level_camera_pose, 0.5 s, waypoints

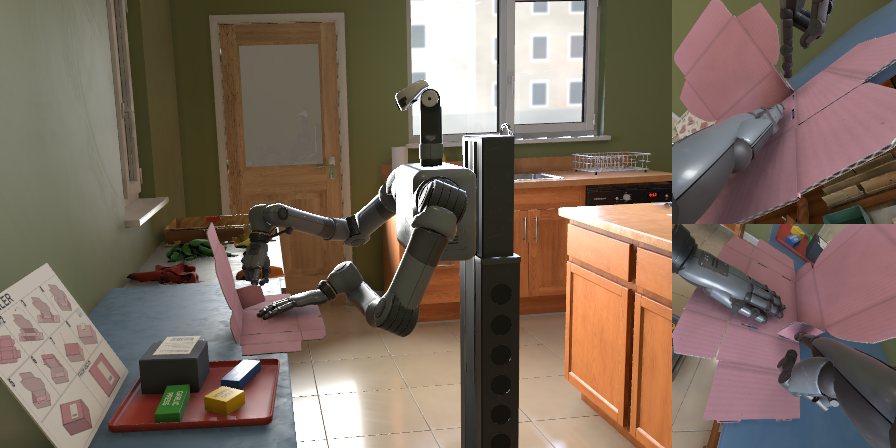R -249 509 1961, 6 98 21, -33 22 -92, 0, tips 36 81 87, 33 143 96, 6 41 65, -13 37 59. L -151 597 1806, -35 93 -12, 88 37 28, 28, tips 57 -103 74, 33 -142 97, 6 -153 101, -22 -144 98. Base. Camera 1351, -1 16 99, 100 4 0
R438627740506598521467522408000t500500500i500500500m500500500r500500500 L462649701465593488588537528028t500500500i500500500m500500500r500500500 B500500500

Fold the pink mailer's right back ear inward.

R445630730513598518441522422000t500500499i501505493 L463653701471595490591530528014i499510509m500510510r501507507
